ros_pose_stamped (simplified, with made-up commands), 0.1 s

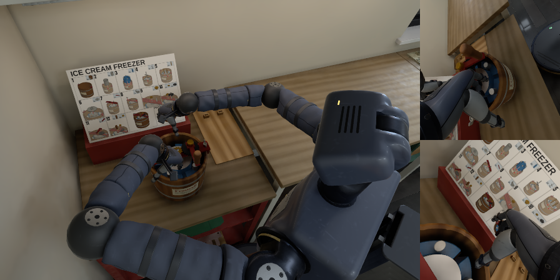R 672 -91 217, 1 1 -100, 100 -9 1, 69, tips 15 -11 123, 15 104 124, 6 44 74, -10 40 66, -21 39 60. L 508 71 221, 19 23 -96, 15 96 26, 69, tips 15 10 123, 15 -104 124, 6 -44 74, -9 -40 66, -21 -39 60. Base. Camera 101 396 1063, 36 -51 -78, -76 -64 6
right_pose: {position: {x: 0.6719, y: -0.0914, z: 0.2165}, orientation: {x: -0.737, y: -0.676, z: -0.009, w: 0.000}}
right_gripper: {position: 0.0693}
right_thumb: {thumb_x: 0.0152, thumb_y: -0.0106, thumb_z: 0.1235}
right_index: {index_x: 0.0151, index_y: 0.1039, index_z: 0.1242}
right_middle: {middle_x: 0.0063, middle_y: 0.0436, middle_z: 0.0742}
right_ring: {ring_x: -0.0099, ring_y: 0.0405, ring_z: 0.0660}
right_little: {little_x: -0.0211, little_y: 0.0389, little_z: 0.0599}
left_pose: {position: {x: 0.5076, y: 0.0706, z: 0.2207}, orientation: {x: 0.085, y: 0.985, z: 0.122, w: 0.086}}
left_gripper: {position: 0.0688}
left_thumb: {thumb_x: 0.0152, thumb_y: 0.0099, thumb_z: 0.1231}
left_index: {index_x: 0.0153, index_y: -0.1039, index_z: 0.1243}
left_middle: {middle_x: 0.0060, middle_y: -0.0438, middle_z: 0.0743}
left_ring: {ring_x: -0.0095, ring_y: -0.0402, ring_z: 0.0665}
left_little: {little_x: -0.0210, little_y: -0.0388, little_z: 0.0600}
base: {forward: 0.0000, left: 0.0000, turn_left: 0.000}

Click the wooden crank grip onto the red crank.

right_pose: {position: {x: 0.6721, y: -0.0914, z: 0.2164}, orientation: {x: -0.737, y: -0.676, z: -0.009, w: 0.000}}
right_gripper: {position: 0.0692}
right_thumb: {thumb_x: 0.0153, thumb_y: -0.0106, thumb_z: 0.1235}
right_index: {index_x: 0.0150, index_y: 0.1038, index_z: 0.1241}
right_ring: {ring_x: -0.0099, ring_y: 0.0405, ring_z: 0.0653}
right_little: {little_x: -0.0209, little_y: 0.0388, little_z: 0.0599}
left_pose: {position: {x: 0.5070, y: 0.0711, z: 0.2027}, orientation: {x: 0.086, y: 0.985, z: 0.125, w: 0.085}}
left_gripper: {position: 0.0689}
left_thumb: {thumb_x: 0.0152, thumb_y: 0.0100, thumb_z: 0.1230}
left_index: {index_x: 0.0153, index_y: -0.1042, index_z: 0.1238}
left_middle: {middle_x: 0.0063, middle_y: -0.0434, middle_z: 0.0748}
left_ring: {ring_x: -0.0095, ring_y: -0.0402, ring_z: 0.0664}
left_little: {little_x: -0.0208, little_y: -0.0388, little_z: 0.0599}
